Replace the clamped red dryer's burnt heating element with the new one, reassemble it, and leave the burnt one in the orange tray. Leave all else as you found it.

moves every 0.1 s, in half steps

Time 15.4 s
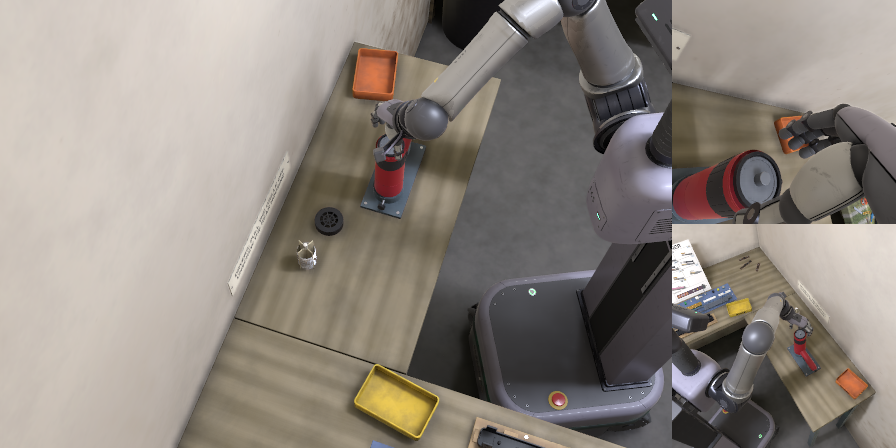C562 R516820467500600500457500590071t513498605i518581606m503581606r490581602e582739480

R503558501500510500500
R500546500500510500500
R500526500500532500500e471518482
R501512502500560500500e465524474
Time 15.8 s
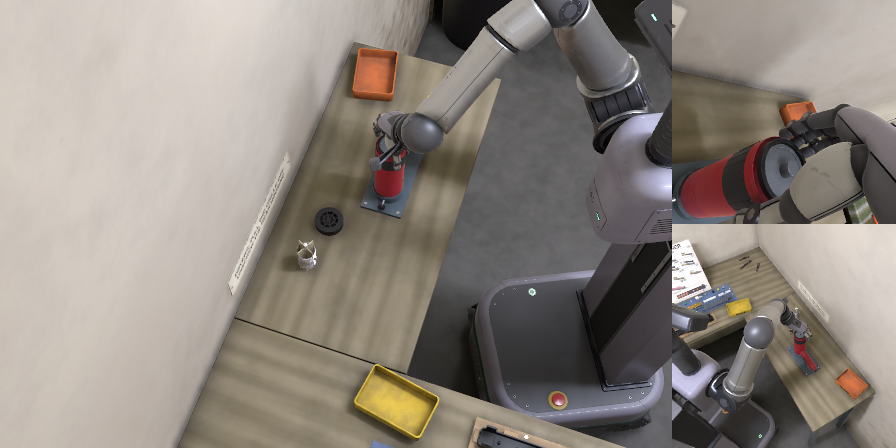C562 R516829467500600500466500594071t513498605i518581606m503581606r490581602e577741477

R501502502500582500500e459528468
R501500502500592500500
R503500501500592500500
R503500501500588500500e462536482
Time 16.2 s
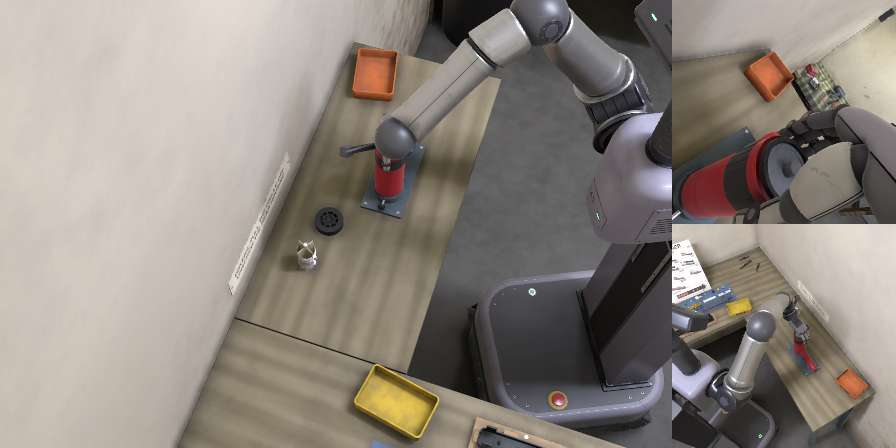C562 R516830468499600500517500599071t513498605i518581606m503581606r490581602e571746472

R503498501502560499500
hold
R502498499500510500500
R502498499500502500500
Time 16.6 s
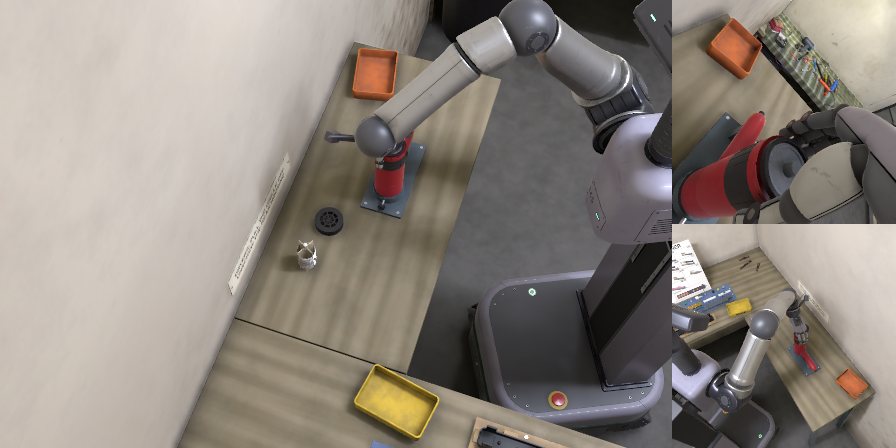C562 R516830468500600500542500591071t513498605i518581606m503581606r490581602e567749470

hold
Rt500504500i500497500m500496500r500496500
Rt500505500i500496500r500495500
Rt500505500i500496500m500495500r500495500
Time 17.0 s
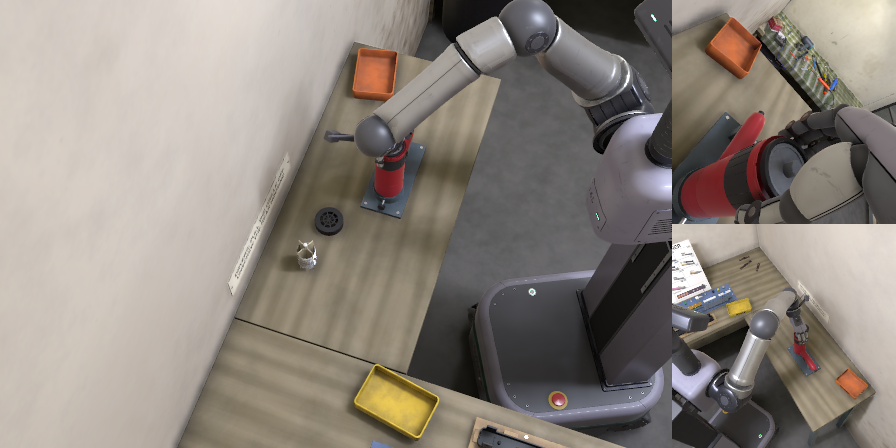C562 R516830468500600500543500591063t513502605i518578606m503578606r490577602e567750470

Rt499505500i500496500m500495500r500495500
Rt499505500i500496500m500495500r500495500
Rt500505500i500496500m500495500r500495500
Rt500504500i500496500m500495500r500495500
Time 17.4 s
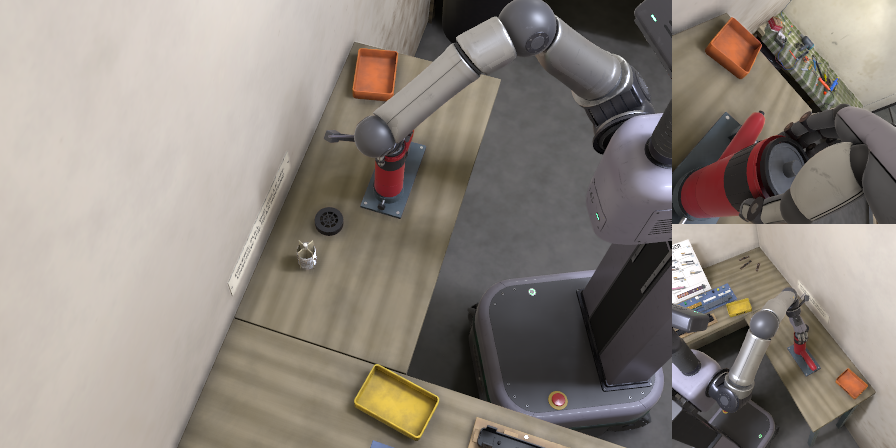C562 R516830468500600500542500591054t513506605i518573606m503573606r490571602e567750470

Rt500499500i500496500m500500499r500495500
Ri500496500r500495500
Rt500505500i500499500m500498500r500498500
Rt501517499i499494500m500495500
Rt502528496i499487499m500492499r500497500
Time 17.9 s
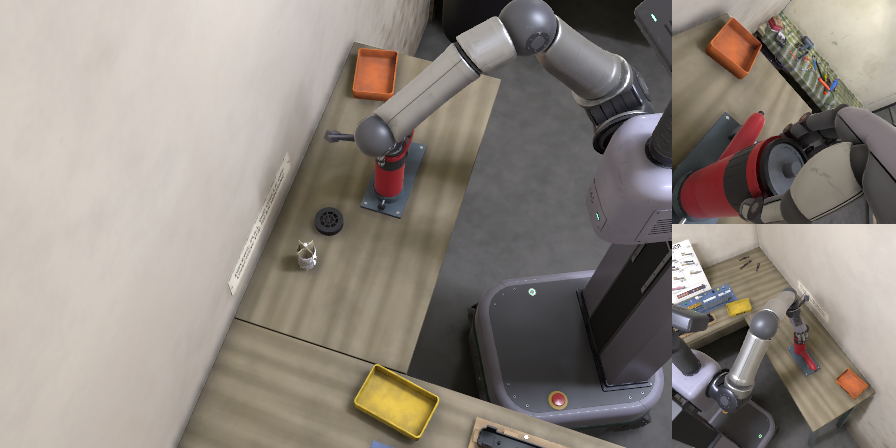C562 R516830468500600500542500591052t513507605i518571606m503572605r490567602e567750471

R501498497500498500500t502530494i499485498m500491498r500496499
R502498499500488500500t502530494i500483498m500489499r500495499
R502498496500476500500
R502498496500462500500t501529494
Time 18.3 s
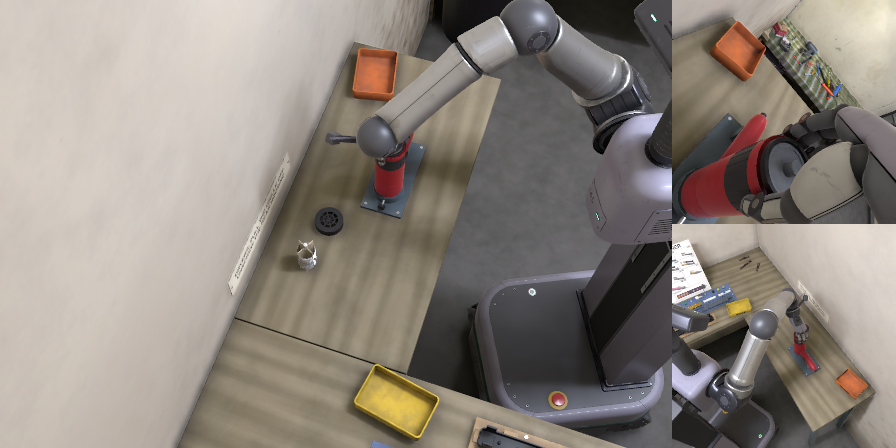C562 R516830468500600500537500593050t515508605i518570606m503571605r489566602e568749470

R501498497500448500500m501490498
R500498496500420500500t496529494r501496500e534470522
R499498494500396500500
R499498494500378500500t493529493i500483497r501497500e553462553
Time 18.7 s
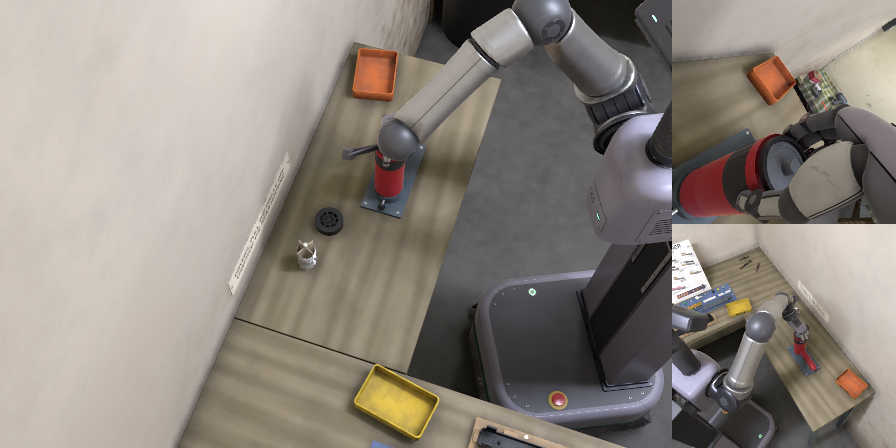C562 R516830467500600500496500600049t517508605i517570606m502571605r489565602e573744473

R500498493500372500500
R503498494500370500500e555474579
R506498494500372500500
R509498495500372500500e549498606
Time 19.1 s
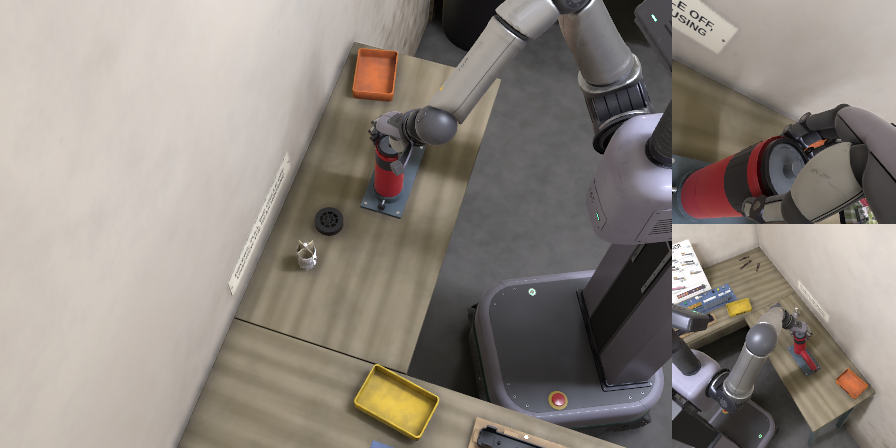C562 R516830467500600500428500569050t512507604i518569605m503571605r489566602e582739485

R509498495500372500500e546514617
R508498498500376500500e540530622
R508498498498380501500e532544620
R506498499498388501500e521572629
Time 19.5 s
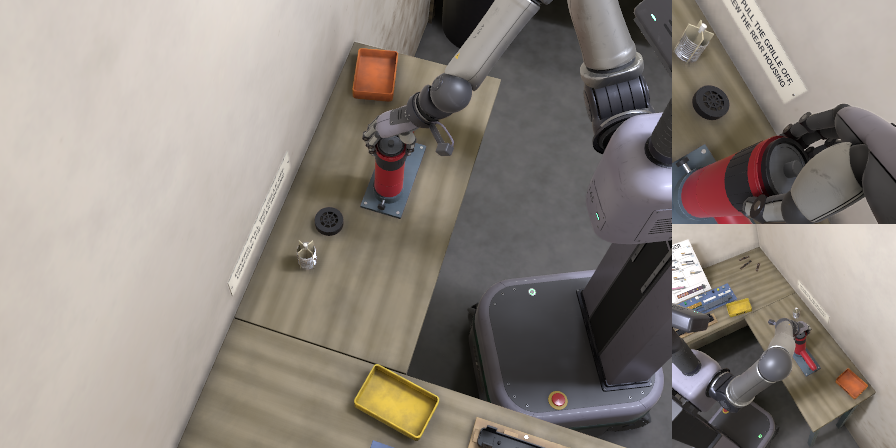C562 R517830466500600500400500501050t512508604i518570605m503572605r489567602e589743505

R506498499500394500500e508618647
R504498500500396500500e495664648
R505498501500394500500t502530494i499485498m501489498e484678622
R505498504500390500500
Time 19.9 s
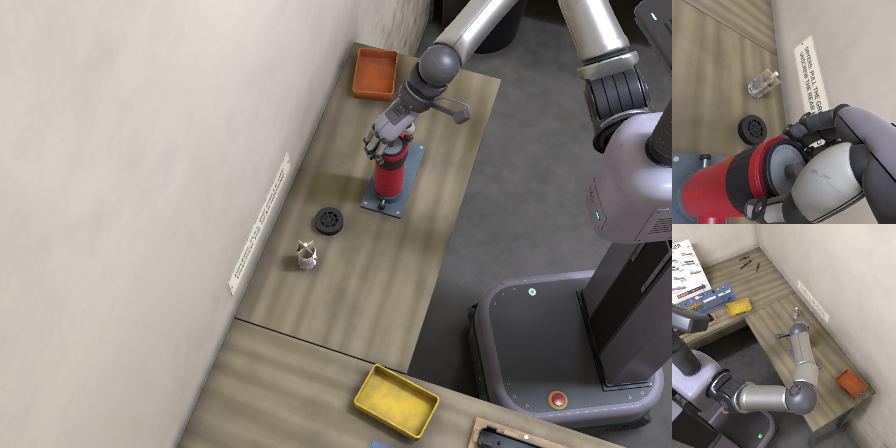C562 R518829466500600500419500441050t510508604i518569605m503571605r489567602e589767529

R503498505500386500500
R505498504500380500500
R503498505500376500500e439526475
R502498503498372501500
